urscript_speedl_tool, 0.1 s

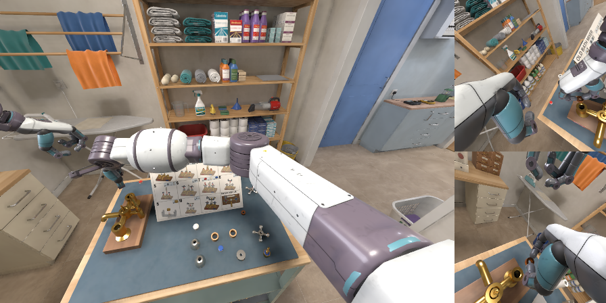R -469 507 458, 0 100 -1, -66 1 75, 5, tips 25 40 133, 27 75 135, 9 56 78. L -619 366 489, 0 100 -1, -38 -1 -93, 3, tips 25 -41 133, 27 -75 136, 9 -54 93. Base. Camera 706, 0 59 81, 100 0 0

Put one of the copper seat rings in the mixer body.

speedl(in_tool([-0.002, -0.004, 0.162, 0.00, 0.00, 0.00]), a=5) # right
rq_move(255) # right
set_thumb([0.000, 0.000, 0.000]) # right
set_index([0.000, 0.000, 0.000]) # right
set_middle([0.000, 0.000, 0.000]) # right
speedl(in_tool([0.000, 0.000, 0.000, 0.00, 0.00, 0.00]), a=5) # left
rq_move(248) # left
set_thumb([0.000, 0.000, 0.000]) # left
set_index([0.000, 0.000, 0.000]) # left
set_middle([0.000, 0.000, 0.000]) # left
set_base([0.000, 0.000, 0.00])
